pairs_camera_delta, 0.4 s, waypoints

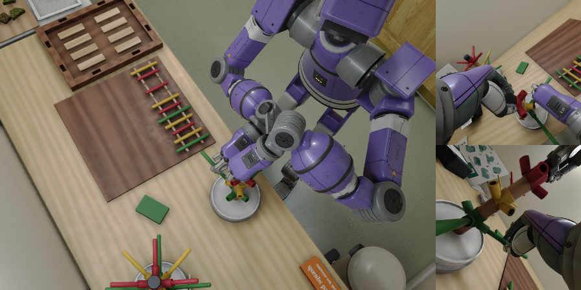R 0 66 1240, -60 45 66, -43 52 -74, 5, tips 13 37 123, 22 58 125, 7 57 124, -10 43 56. L 66 64 1074, 6 30 95, 87 -48 9, 23, tips 16 -23 124, 24 -60 125, 7 -63 125, -10 -43 55. Base. Camera 1266, 6 -40 -92

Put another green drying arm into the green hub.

R: position x=-1 y=-1 z=+0 grip=-5 thumb thumb_x=+4 thumb_y=+25 thumb_z=-11 index index_x=-1 index_y=-14 index_z=-6 middle middle_x=-1 middle_y=-12 middle_z=-5 ring ring_x=+0 ring_y=-1 ring_z=+1 | L: position x=-1 y=+1 z=+5 rotation rx=+0.4 ry=+0.5 rz=+0.0 grip=-15 thumb thumb_x=+3 thumb_y=-29 thumb_z=-10 index index_x=-2 index_y=+11 index_z=-4 middle middle_x=-1 middle_y=+11 middle_z=-4 ring ring_x=+0 ring_y=+0 ring_z=+0 | base forward=+0 left=+0 turn_left=+0.0
